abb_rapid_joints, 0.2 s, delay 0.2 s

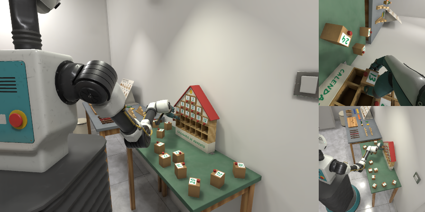R joints 39 10 70 -3 -41 -56, 709 -387 138, 49 -68 -55, 81 59 0, 41, tips 14 17 125, 24 73 125, 6 73 125, -10 43 56, -22 42 51. Torso joints 284. Base. Camera -440 -421 506, 96 12 -24, 12 -99 -2
MoveAbsJ [38.8,9.9,70.5,-3.3,-41.4,-56.1], vmax, fine, tool0;
g_MoveTo 41.0;
Set_thumb [14.4,17.3,124.7];
Set_index [23.7,73.3,125.2];
Set_middle [6.2,73.5,125.1];
Set_ring [-9.9,42.5,56.1];
Set_little [-21.8,41.7,51.2];
Set_torso [284.3];
Set_base [0.0,0.0,0.0];

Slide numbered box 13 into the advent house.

MoveAbsJ [36.7,8.7,74.0,-5.0,-42.8,-55.2], vmax, fine, tool0;
g_MoveTo 53.7;
Set_thumb [14.4,11.5,123.8];
Set_index [23.8,81.8,125.2];
Set_middle [6.3,81.9,125.0];
Set_ring [-9.9,42.5,59.1];
Set_little [-20.8,39.7,53.2];
Set_base [0.1,-0.2,0.0];
